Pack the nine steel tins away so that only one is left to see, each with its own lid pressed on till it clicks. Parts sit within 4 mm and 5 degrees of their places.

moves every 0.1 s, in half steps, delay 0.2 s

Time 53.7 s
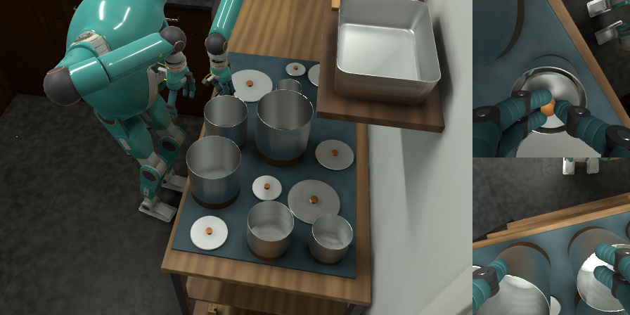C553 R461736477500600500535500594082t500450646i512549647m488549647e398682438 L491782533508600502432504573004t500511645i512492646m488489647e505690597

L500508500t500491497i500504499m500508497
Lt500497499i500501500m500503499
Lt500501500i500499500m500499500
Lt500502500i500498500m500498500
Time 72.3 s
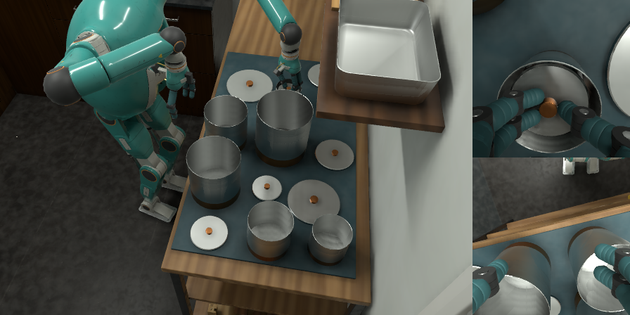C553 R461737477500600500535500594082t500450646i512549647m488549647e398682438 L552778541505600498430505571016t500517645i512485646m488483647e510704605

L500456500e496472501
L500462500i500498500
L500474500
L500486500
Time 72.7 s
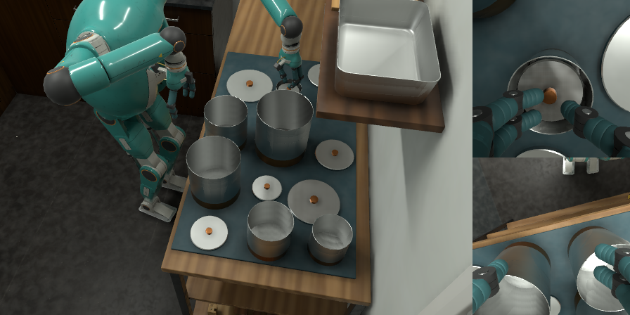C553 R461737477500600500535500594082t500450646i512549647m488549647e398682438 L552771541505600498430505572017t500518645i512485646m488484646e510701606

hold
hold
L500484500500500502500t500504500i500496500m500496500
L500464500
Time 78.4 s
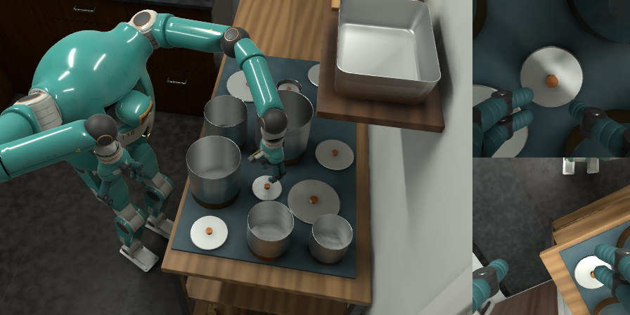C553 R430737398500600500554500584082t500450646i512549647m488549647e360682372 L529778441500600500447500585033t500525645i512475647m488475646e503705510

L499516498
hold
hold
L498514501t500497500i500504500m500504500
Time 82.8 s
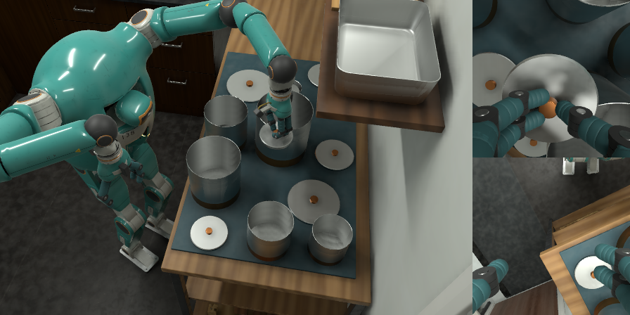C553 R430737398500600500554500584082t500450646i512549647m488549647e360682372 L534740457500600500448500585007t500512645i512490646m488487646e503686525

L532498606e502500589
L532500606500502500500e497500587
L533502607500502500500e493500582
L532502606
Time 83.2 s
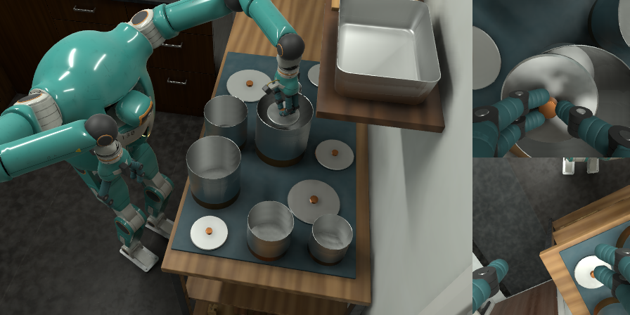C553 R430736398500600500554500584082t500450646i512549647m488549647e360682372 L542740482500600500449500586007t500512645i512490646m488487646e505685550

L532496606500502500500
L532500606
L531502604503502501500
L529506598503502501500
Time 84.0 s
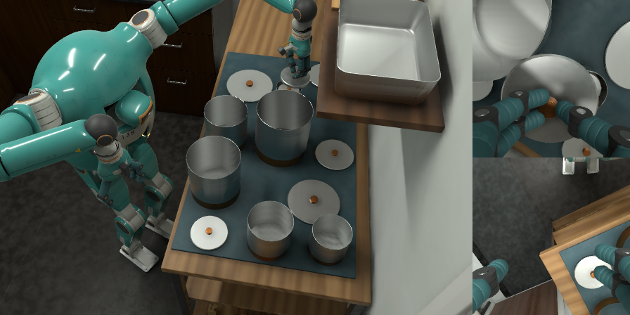C553 R430737398500600500554500584082t500450646i512549647m488549647e360682372 L555744524499600500451500587007t500512645i512490646m488487646e500690576

L513584544
L511570539
L508550527
L505532518
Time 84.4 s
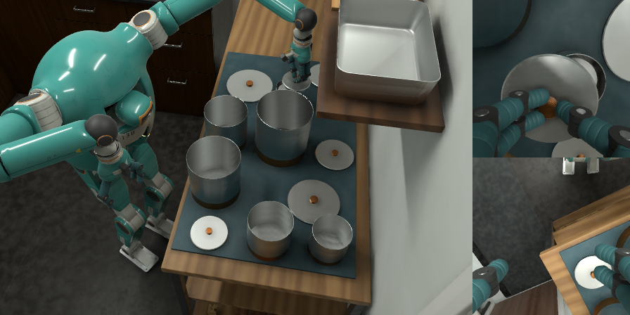C553 R430737398500600500554500584082t500450646i512549647m488549647e360682372 L558761534500600501452499588007t500512645i512490646m488487646e499695581

L503514507
hold
L500500500
hold
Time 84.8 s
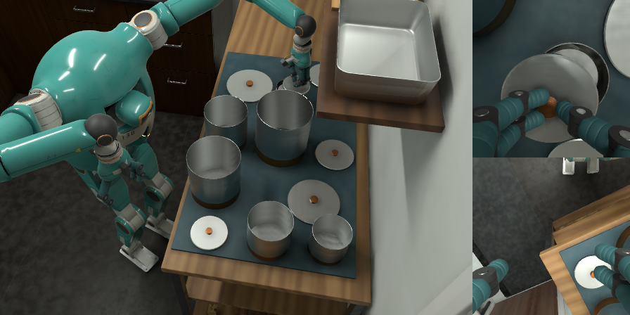C553 R430737398500600500554500584082t500450646i512549647m488549647e360682372 L559767538500600501452499588007t500512645i512490646m488487646e499696581

L498502501
L488506507499500503500t500482491m500518492
L477510513500500504500
L476512516
L479512512501500502500
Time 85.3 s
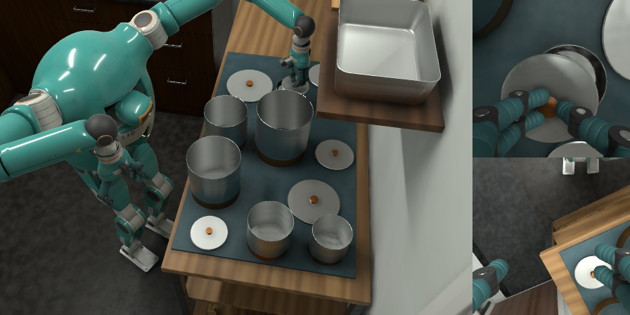C553 R430737398500600500554500584082t500450646i512549647m488549647e360682372 L557769539498600500452499588007t500512645i512490646m488487646e498697583

L488512507
L495510504
L498508501
L500506500
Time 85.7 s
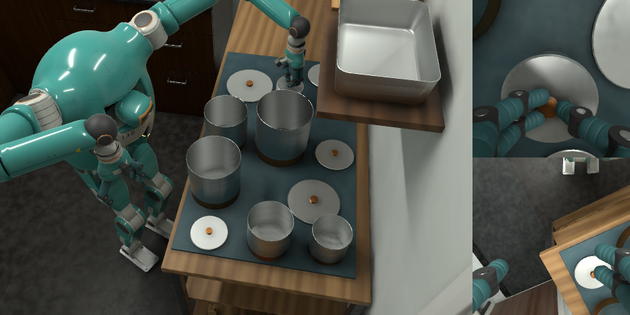C553 R430737398500600500554500584082t500450646i512549647m488549647e360682372 L554771541497600501452498588007t500512645i512490646m488487646e497697586

L498504501
L496502501
L494502502
L495502504497500499500
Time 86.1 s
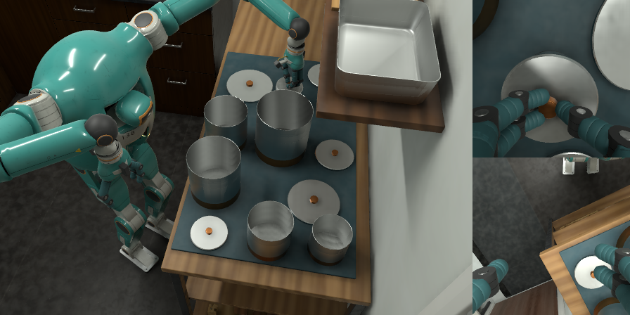C553 R430737398500600500554500584082t500450646i512549647m488549647e360682372 L553772541497600501452498588007t500512645i512490646m488487646e497697586

L497504503496500495500
L496504501495500491500
L498504501495500493500
L500504500498500494500
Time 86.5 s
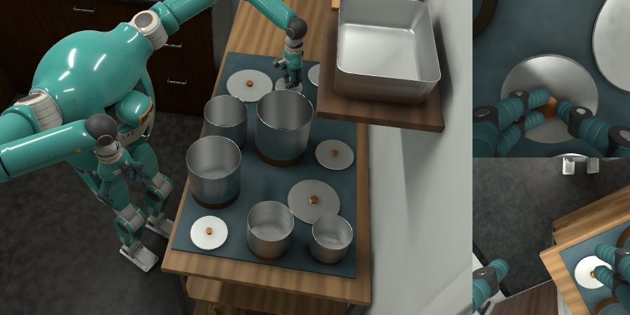C553 R430737398500600500554500584082t500450646i512549647m488549647e360682372 L553773541500600499452501588007t500512645i512490646m488487646e496697588

L500502500499500498500
hold
hold
L500502500
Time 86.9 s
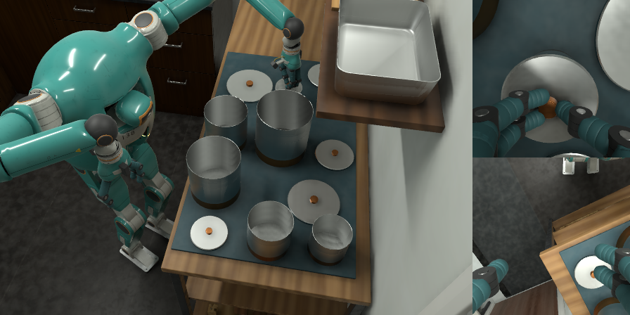C553 R430737398500600500554500584082t500450646i512549647m488549647e360682372 L553774542503600497452504588007t500512645i512490646m488487646e494697590

L499506498
L499508498
L500512500
L500514500
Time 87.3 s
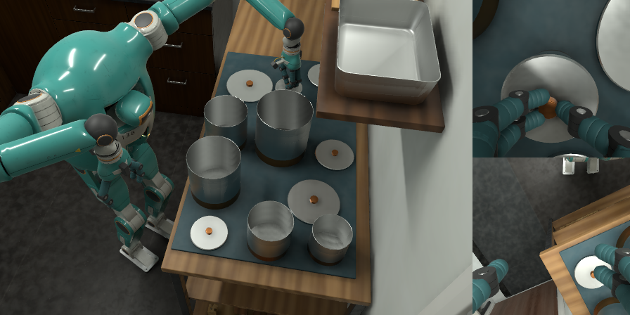C553 R430737398500600500554500584082t500450646i512549647m488549647e360682372 L553774542503600497452504588007t500513645i512490646m488487646e494697590

L500518500
L500522500
L500524500i500513495m500518492
L500528500t500481491i500515493m500516493
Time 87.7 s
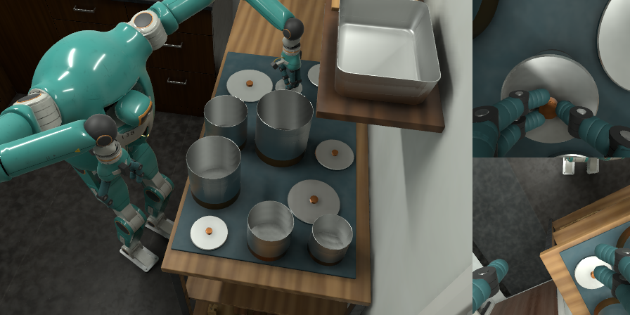C553 R429737398500600500554500584082t500450646i512549647m488549647e360682372 L553774542503600497452504588007t500513644i512490646m488487646e495698590

R504500500 L500502500
hold
hold
L500502500
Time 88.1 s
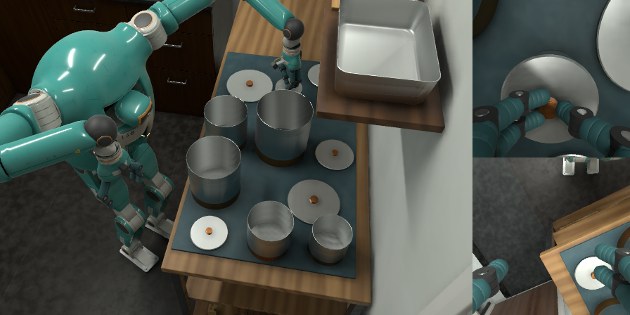C553 R430737398500600500554500584082t500450646i512549647m488549647e360682372 L553774541502600497452504588007t500513644i512491646m488487646e495698589

hold
hold
L498492501
L497480499
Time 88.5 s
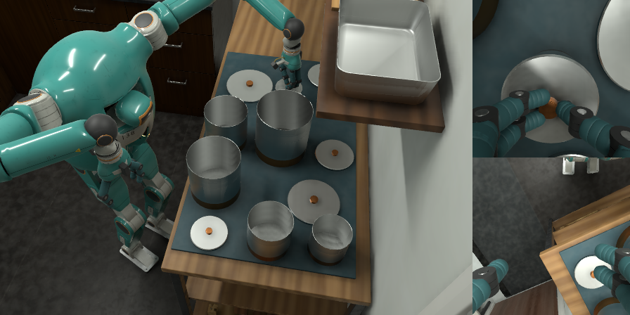C553 R430737398500600500554500584082t500450646i512549647m488549647e360682372 L553774541503600497452504588007t500513644i512491646m488487646e495698590

L490464491
L478452483
L464444473
L450436466
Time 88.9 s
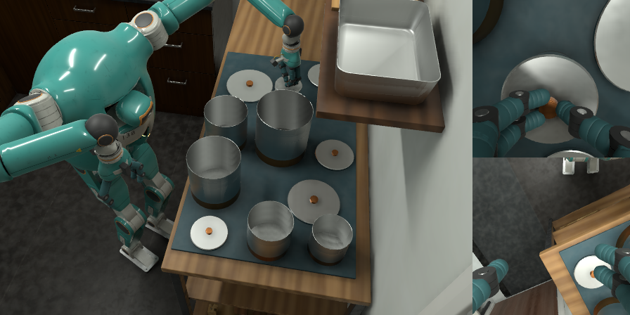C553 R430737398500600500554500584082t500450646i512549647m488549647e360682372 L550768540503600497452504588007t500513644i512491646m488487646e493696591

L441430463
L436428462
L434428463
L434428463
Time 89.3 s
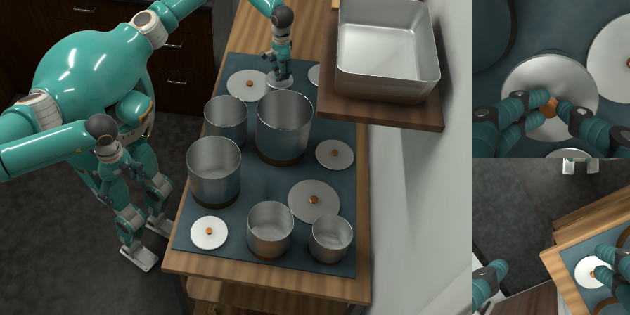C553 R430737398500600500554500584082t500450646i512549647m488549647e360682372 L540756534503600497452504588007t500513644i512491646m488487646e491694593

L434430463
L433430459e496476491
L435432454
L438434449
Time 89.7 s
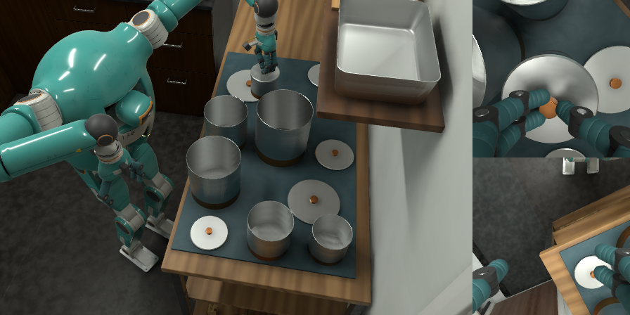C553 R430737398500600500554500584082t500450646i512549647m488549647e360682372 L524739525503600497452504588007t500513644i512491646m488487646e488689593

L443442441
L448446437498498501500
L459454437
L468460439
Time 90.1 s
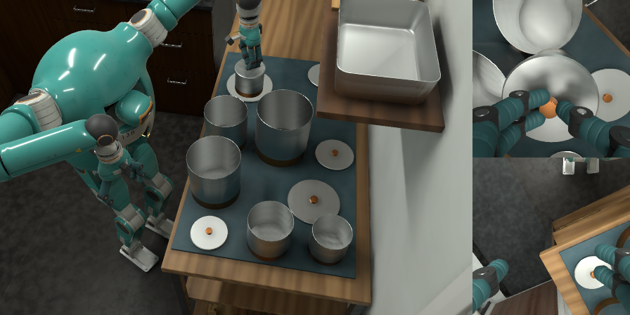C553 R430737398500600500554500584082t500450646i512549647m488549647e360682372 L513728514503600497452504588007t500513644i512491646m488487646e490685588

L480468448e510470453
L488476457e508478460
L494486468e507486469
L498496477
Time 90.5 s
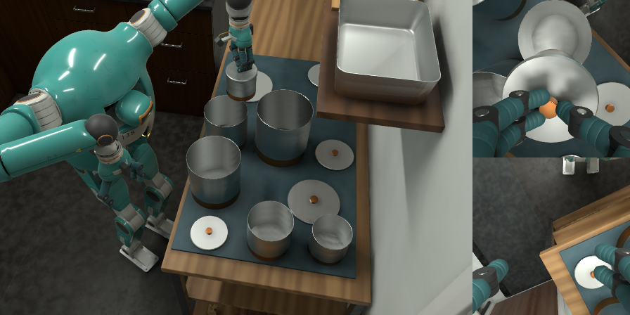C553 R430737398500600500554500584082t500450646i512549647m488549647e360682372 L506719501503600497451504587007t500513644i512491646m488487646e494678576

hold
L499500498
L500498500
hold
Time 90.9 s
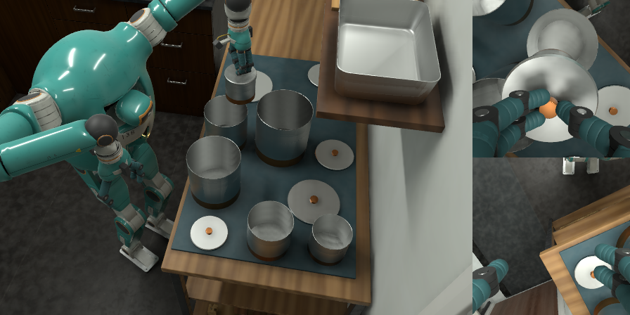C553 R430737398500600500554500584082t500450646i512549647m488549647e360682372 L506719498503600497451504587007t500513644i512491646m488487646e495677573

hold
Lt500480490i500514494m500516494
hold
B502500497
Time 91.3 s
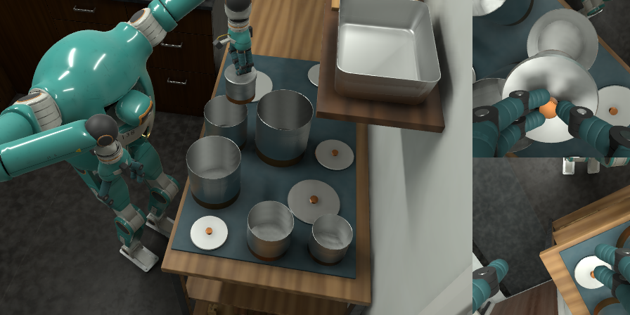C553 R430737398500600500554500584082t500450646i512549647m488549647e360682372 L506719498503600497451504587007t500513644i512491646m488487646e495677573

B507499487
B515498473
B522497459
B529496447
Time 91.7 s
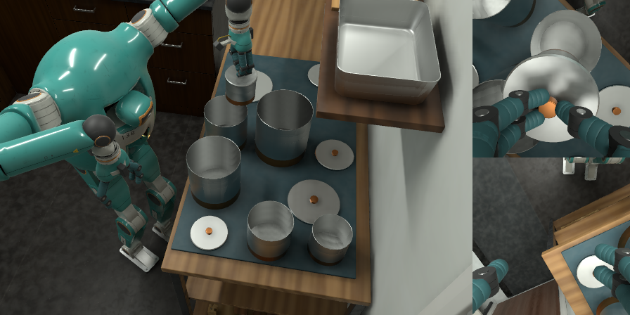C553 R428736395500600500557500582082t500450646i512549647m488549647e358682372 L508719493503600496455505589007t500512644i512490646m488487647e500677567

B535495438
B539494431
B540494426
B541493425
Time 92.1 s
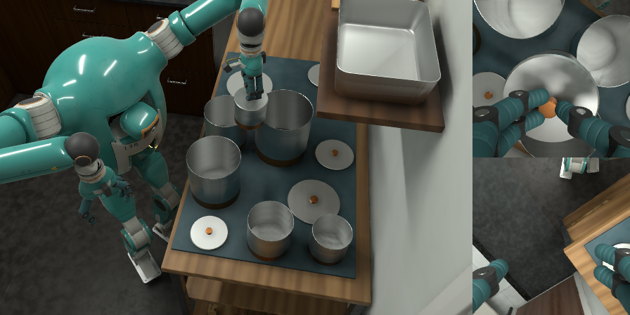C553 R419737380500600500571500571082t500450646i512549647m488549647e346682370 L516719462502600496471504596007t500512644i512490646m488487647e521677537

R497500500 B540493426
B538494430
B534495437
B529496447
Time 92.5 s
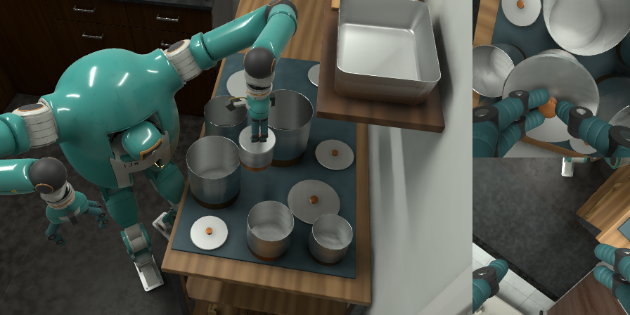C553 R405737364500600500584500554082t500450646i512549647m488549647e331682371 L517719423501600496493504600007t500512644i512490646m488487647e538677496

B522497459
B515498472
B507499486
hold
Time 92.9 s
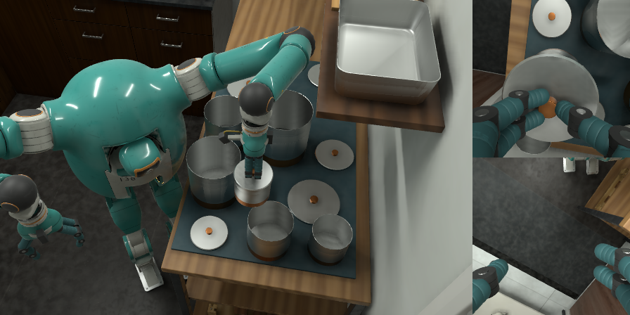C553 R396737357500600500590500543082t500450646i512549647m488549647e324682372 L514719401501600496505504600007t500512644i512490646m488487647e544677473

hold
hold
hold
hold
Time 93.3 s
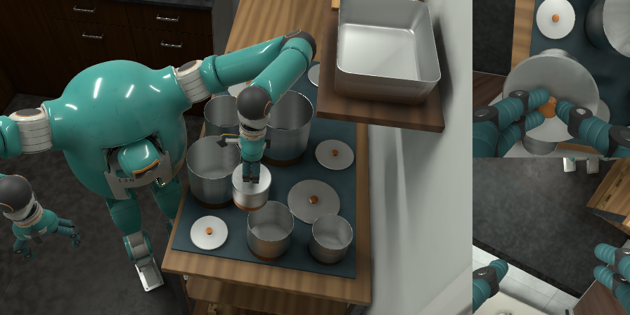C553 R394737357500600500591500542082t500450646i512549647m488549647e322682373 L513719400501600496506504600007t500512644i512490646m488487647e544677469

hold
hold
Lm500517492
hold
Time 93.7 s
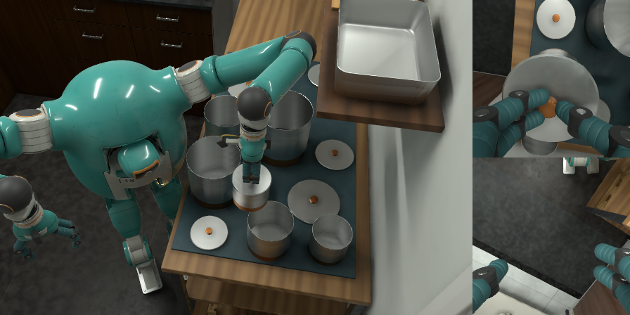C553 R394737357500600500591500542082t500450646i512549647m488549647e322682373 L513719400501600496506504600007t500512644i512490646m488487647e544677469

hold
L512498501
L525498503
L541500508
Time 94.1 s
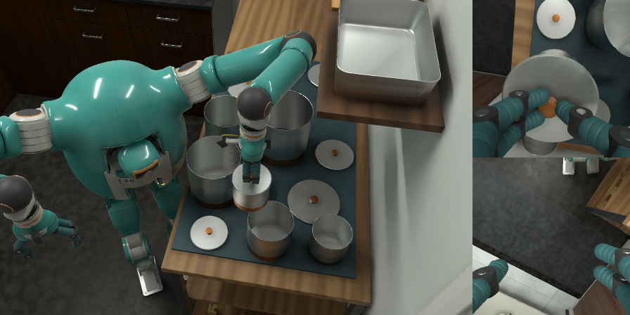C553 R394737357500600500591500542082t500450646i512549647m488549647e322682373 L513719400501600496506504600007t500512644i512490646m488487647e544677469

L553506509500498500500
L554520507
L551538508
L553554509
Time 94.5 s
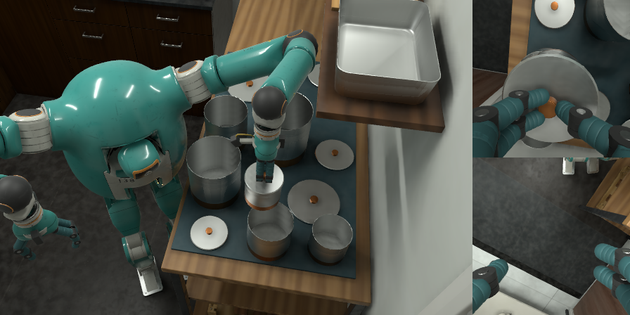C553 R394737357500600500591500542082t500450646i512549647m488549647e322682373 L524721401500600496506504600007t500512644i512490646m488487647e547681473

L562562510
L576554511501498498500
L591540512
L598526515498498499500
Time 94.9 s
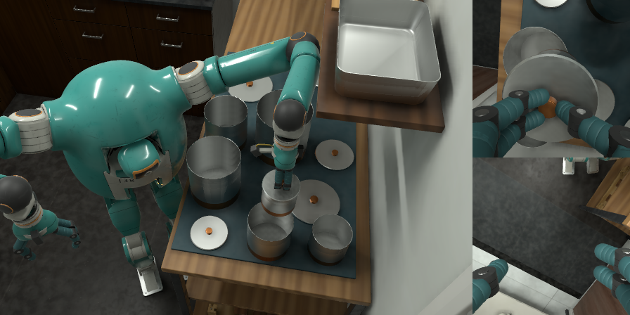C553 R394737357500600500591500542082t500450646i512549647m488549647e322682373 L538734403500600496505504600007t500512644i512490646m488487647e549686479

L600516516498498499500e501508518
L594512514e500502510
L582512513
L567512510500498500500
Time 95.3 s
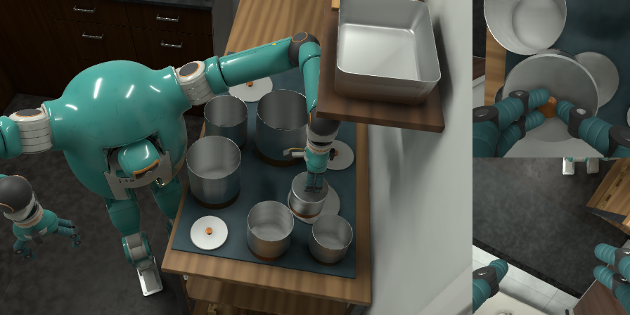C553 R394737357500600500591500542082t500450646i512549647m488549647e322682373 L559738406501600496504504600007t500512644i512490646m488487647e550689483

L554508507
L536504504
L524504505
L512500501
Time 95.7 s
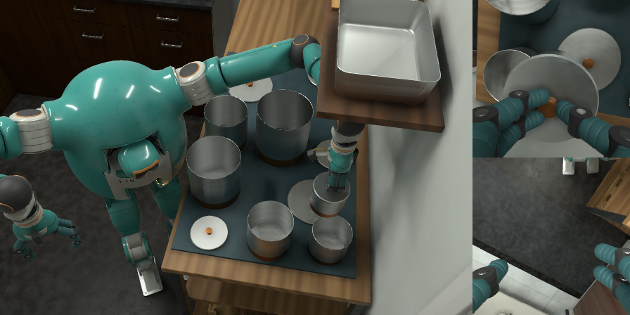C553 R394737357500600500591500542082t500450646i512549647m488549647e322682373 L571741407500600496503504600007t500512644i512490646m488487647e551690482

hold
hold
hold
hold
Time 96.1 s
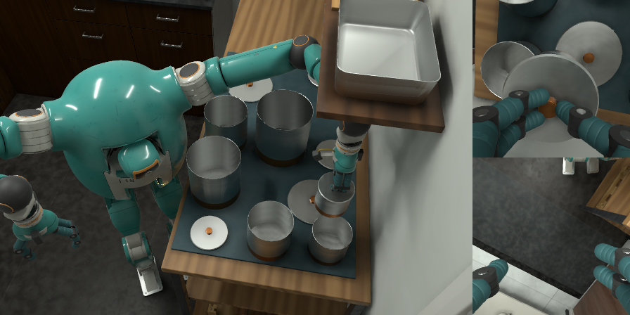C553 R394737357500600500591500542082t500450646i512549647m488549647e322682373 L572741408501600496503504600007t500512644i512490646m488487647e551691482

hold
hold
hold
L500496490
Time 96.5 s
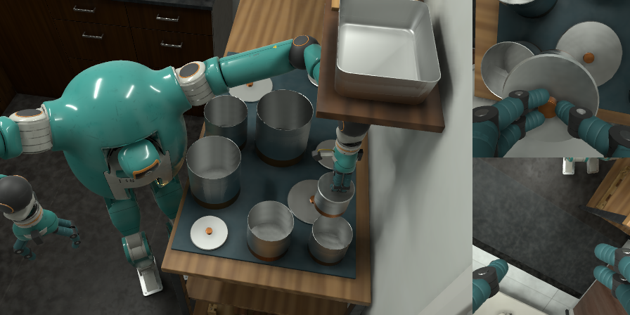C553 R394737357500600500591500542082t500450646i512549647m488549647e322682373 L572741407501600496503504600007t500512644i512490646m488487647e551691482

L499496477
L498496462498500499500
L498496449
L498498439
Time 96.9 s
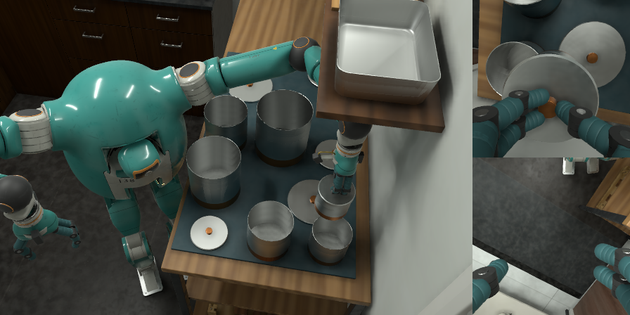C553 R394737357500600500591500542082t500450646i512549647m488549647e322682373 L572741403501600495503505600007t500512644i512490646m488487647e551690478

L498500439498500499500
L499508450
L499520464497500500500
L499538482497500500500
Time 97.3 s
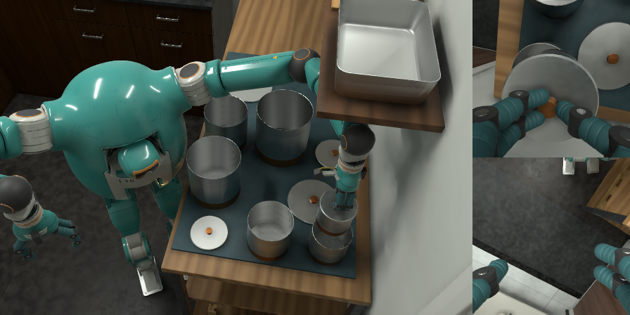C553 R394737357500600500591500542082t500450646i512549647m488549647e322682373 L572742391501600495503505600007t500512644i512490646m488487647e550691466

L500554493e503510500
L500564500498500499500
L500566500
L499560502
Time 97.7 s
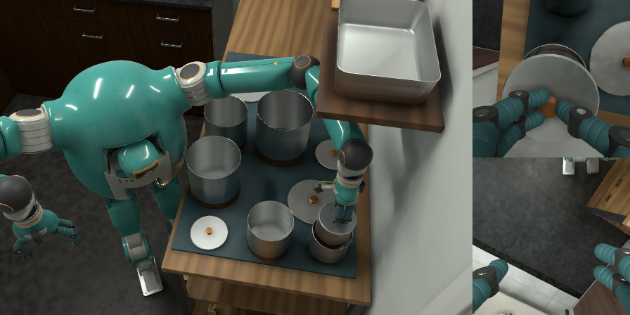C553 R394737357500600500591500542082t500450646i512549647m488549647e322682373 L572753388501600493503507600007t500512644i512490646m488487647e550694465

L499546502
L500530500
L500520500
L500508500
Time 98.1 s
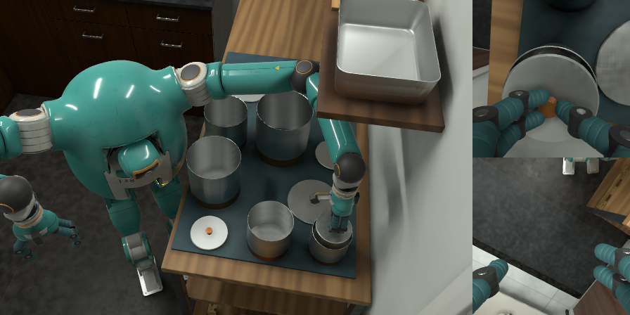C553 R394737357500600500591500542082t500450646i512549647m488549647e322682373 L572764388501600493503507600007t500512644i512490646m488487647e552698464

hold
hold
hold
hold
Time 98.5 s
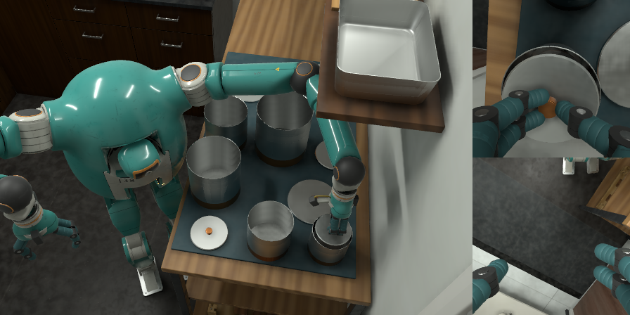C553 R394737357500600500591500542082t500450646i512549647m488549647e322682373 L572766388501600493503507600007t500512644i512490646m488487647e552698464

hold
L499508502497500500500
L499518502
L499524502
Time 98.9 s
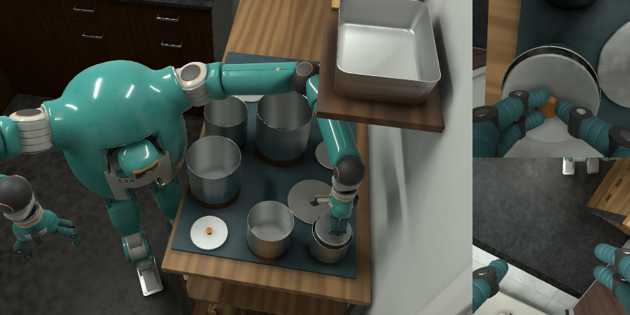C553 R394737357500600500591500542082t500450646i512549647m488549647e322682373 L572766388501600492503508600007t500512644i512490646m488487647e552698465

L500520500
L500518500
L500514500
L498508499
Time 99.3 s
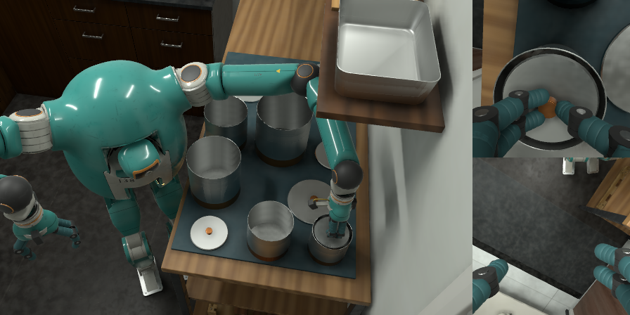C553 R394737357500600500591500542082t500450646i512549647m488549647e322682373 L572771388501600492503508600007t500512644i512490646m488487647e552700465

L500506500t500486493i500511495m500513494
L499504502t500495498i500504498m500505498
Lt500501500i500499500m500499500
Lt500502500i500498500m500498500
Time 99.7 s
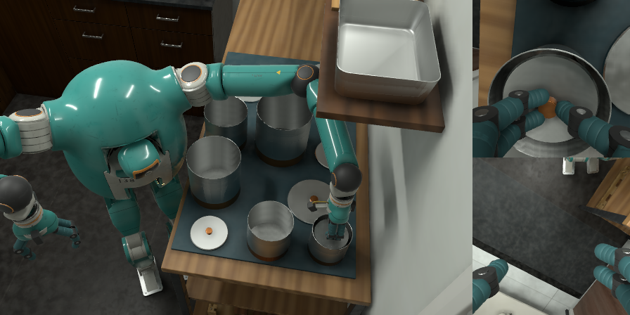C553 R394737357500600500591500542082t500450646i512549647m488549647e322682373 L572773388501600492503508600009t500513644i512489646m488486647e552701465

Lt500503500i500497500m500497500
Lt500503500
Lt500503500i500498500
Li500498500
L500498500t500503501i500499500
L500490500
L500476500t500503501
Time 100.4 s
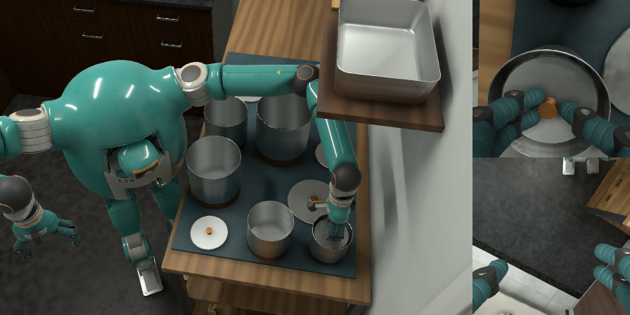C553 R394737357500600500591500542082t500450646i512549647m488549647e322682373 L572773388501600492503508600015t500516644i512485646m488482647e552701465

L500462500t500499500
L501456498t500499500i500498500
L501462498t500500501i500497500e496482499
L500474500
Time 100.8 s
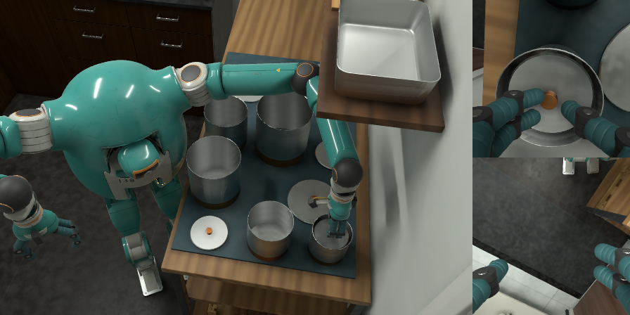C553 R394737357500600500591500542082t500450646i512549647m488549647e322682373 L572766388501600492503508600016t500517645i512485646m488482647e552699465

hold
L500496500t500501500
hold
R500500500
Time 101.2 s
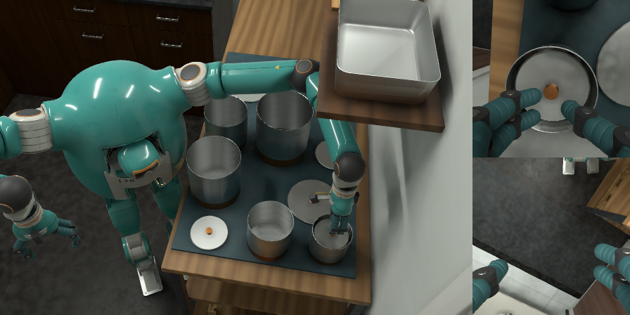C553 R394737357500600500591500542082t500450646i512549647m488549647e322682373 L572763388501600492503508600019t500518646i512483647m488482647e552697465

Lt500501500m500499500
Lt500513503i500487503m500487503
Lt500541502i500462502m500459502
Lt500565492i500436494m500441496
Lt500566482i500430482m500432482
Lt500548478i500453483m500454483
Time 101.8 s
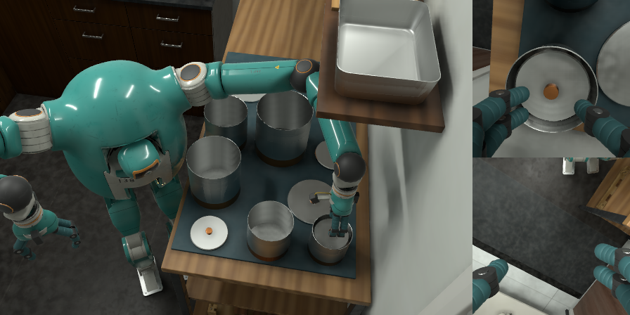C553 R394737357500600500591500542082t500450646i512549647m488549647e322682373 L572763388501600492503508600085t500553649i512451650m488450651e552697465

Lt500526483i500471483m500469482
Lt500509493
Lt500505495
Lt500504496
